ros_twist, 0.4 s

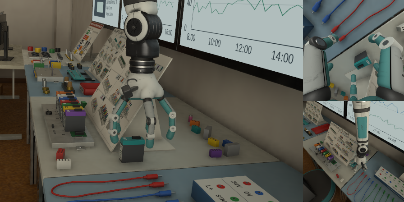R 385 -388 873, 4 -5 -100, -1 100 -6, 125, tips 0 -71 147, 67 -22 147, 41 57 147, -42 57 146, -67 -22 147. Base. Camera 124 -1185 1160, 32 92 -24, 95 -31 9

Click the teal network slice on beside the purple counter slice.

twist: {linear: {x: -0.001, y: -0.004, z: -0.052}, angular: {x: 0.00, y: -0.01, z: 0.04}}
gripper: {position: 0.120}
thumb: {thumb_x: 0.000, thumb_y: 0.008, thumb_z: 0.000}
index: {index_x: -0.013, index_y: 0.005, index_z: 0.000}
middle: {middle_x: -0.007, middle_y: -0.008, middle_z: 0.000}
ring: {ring_x: 0.008, ring_y: -0.011, ring_z: 0.000}
little: {little_x: 0.013, little_y: 0.005, little_z: 0.000}
cmd_vel: {linear: {x: 0.000, y: 0.000}, angular: {z: 0.000}}
